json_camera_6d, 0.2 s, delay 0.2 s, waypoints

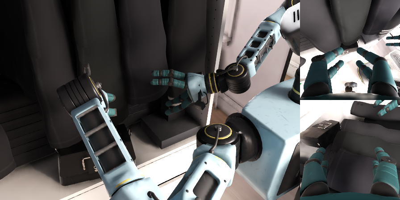R 38 -20 970, -94 18 30, -34 -68 -65, 112, tips 19 -66 131, 19 66 131, -19 66 131, -19 -66 131. L -141 23 845, -2 15 99, 99 -11 4, 30, tips 19 23 131, 19 -24 131, -19 -24 131, -19 24 131. Camera 956, 1 -80 -60
{"right": {"position": [0.038, -0.020, 0.970], "rotation": [-0.084, 0.712, -0.697, -0.344, -0.677, -0.651], "gripper": 0.112, "thumb": [0.019, -0.066, 0.131], "index": [0.019, 0.066, 0.131], "middle": [-0.019, 0.066, 0.131], "ring": [-0.019, -0.066, 0.131]}, "left": {"position": [-0.141, 0.023, 0.845], "rotation": [-0.111, -0.984, 0.143, 0.994, -0.106, 0.038], "gripper": 0.030, "thumb": [0.019, 0.023, 0.131], "index": [0.019, -0.024, 0.131], "middle": [-0.019, -0.024, 0.131], "ring": [-0.019, 0.024, 0.131]}}

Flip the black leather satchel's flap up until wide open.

{"right": {"position": [-0.017, 0.041, 0.961], "rotation": [-0.276, 0.592, -0.757, 0.070, -0.774, -0.630], "gripper": 0.112, "thumb": [0.019, -0.066, 0.131], "index": [0.019, 0.066, 0.131], "middle": [-0.019, 0.066, 0.131], "ring": [-0.019, -0.066, 0.131]}, "left": {"position": [-0.163, 0.010, 0.853], "rotation": [0.027, -0.994, -0.110, 0.999, 0.031, -0.038], "gripper": 0.030, "thumb": [0.019, 0.023, 0.131], "index": [0.019, -0.024, 0.132], "middle": [-0.019, -0.024, 0.132], "ring": [-0.019, 0.024, 0.132]}}
